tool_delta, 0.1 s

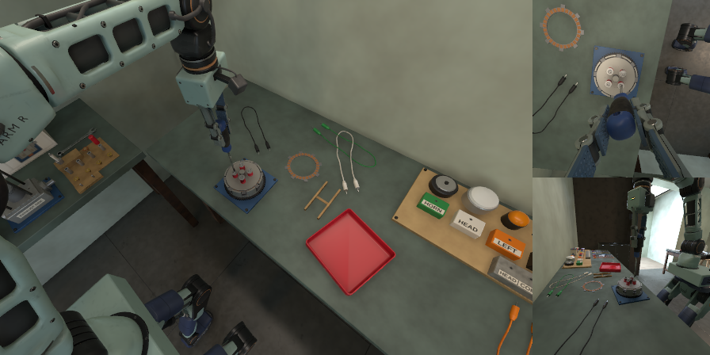R -147 428 405, -3 100 0, -28 -1 -96, 31. Base. Camera 689, -7 84 53, 100 9 0

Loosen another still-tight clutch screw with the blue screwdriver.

R498499502502501558470 B500500500
